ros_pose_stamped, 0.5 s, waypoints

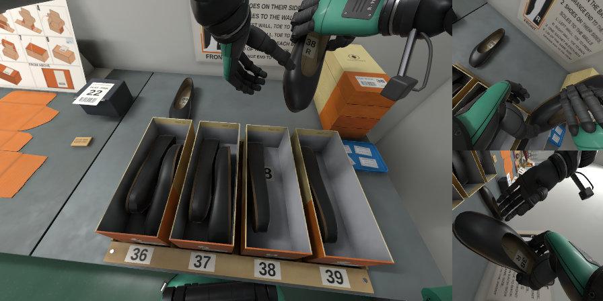R 562 -220 262, 79 -10 -61, 29 93 22, 49, tips 15 12 124, 21 78 126, 4 76 126, -12 75 121, -28 73 109. L 500 -131 231, -1 -85 -52, -66 -38 65, 63, tips 15 -8 125, 21 -86 126, 5 -85 125, -12 -86 122, -27 -88 109. Base. Head -5 41. Camera 176 -7 406, 60 -6 -80, -8 -100 2
right_pose: {position: {x: 0.5616, y: -0.2202, z: 0.2621}, orientation: {x: 0.185, y: 0.877, z: 0.033, w: 0.442}}
right_gripper: {position: 0.0494}
right_thumb: {thumb_x: 0.0150, thumb_y: 0.0124, thumb_z: 0.1243}
right_index: {index_x: 0.0211, index_y: 0.0775, index_z: 0.1255}
right_middle: {middle_x: 0.0044, middle_y: 0.0760, middle_z: 0.1256}
right_ring: {ring_x: -0.0121, ring_y: 0.0750, ring_z: 0.1211}
right_little: {little_x: -0.0279, little_y: 0.0728, little_z: 0.1092}
left_pose: {position: {x: 0.5004, y: -0.1306, z: 0.2315}, orientation: {x: 0.814, y: -0.312, z: 0.167, w: 0.461}}
left_gripper: {position: 0.0628}
left_thumb: {thumb_x: 0.0146, thumb_y: -0.0079, thumb_z: 0.1245}
left_index: {index_x: 0.0208, index_y: -0.0861, index_z: 0.1257}
left_middle: {middle_x: 0.0046, middle_y: -0.0854, middle_z: 0.1254}
left_ring: {ring_x: -0.0121, ring_y: -0.0864, ring_z: 0.1216}
left_little: {little_x: -0.0272, little_y: -0.0879, little_z: 0.1088}
base: {forward: 0.0000, left: 0.0000, turn_left: 0.000}
head: {pan: -0.080, tilt: 0.711}

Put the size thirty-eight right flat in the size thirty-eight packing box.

right_pose: {position: {x: 0.5618, y: -0.2187, z: 0.2628}, orientation: {x: 0.185, y: 0.878, z: 0.033, w: 0.441}}
right_gripper: {position: 0.0348}
right_thumb: {thumb_x: 0.0172, thumb_y: 0.0494, thumb_z: 0.1153}
right_index: {index_x: 0.0205, index_y: 0.0571, index_z: 0.1211}
right_middle: {middle_x: 0.0045, middle_y: 0.0650, middle_z: 0.1232}
right_ring: {ring_x: -0.0124, ring_y: 0.0702, ring_z: 0.1204}
right_little: {little_x: -0.0279, little_y: 0.0727, little_z: 0.1092}
left_pose: {position: {x: 0.4995, y: -0.1322, z: 0.2293}, orientation: {x: 0.814, y: -0.312, z: 0.167, w: 0.461}}
left_gripper: {position: 0.0615}
left_thumb: {thumb_x: 0.0146, thumb_y: -0.0105, thumb_z: 0.1245}
left_index: {index_x: 0.0208, index_y: -0.0842, index_z: 0.1257}
left_middle: {middle_x: 0.0041, middle_y: -0.0830, middle_z: 0.1254}
left_ring: {ring_x: -0.0121, ring_y: -0.0840, ring_z: 0.1216}
left_little: {little_x: -0.0273, little_y: -0.0849, little_z: 0.1088}
base: {forward: 0.0001, left: 0.0000, turn_left: 0.000}
head: {pan: -0.076, tilt: 0.707}
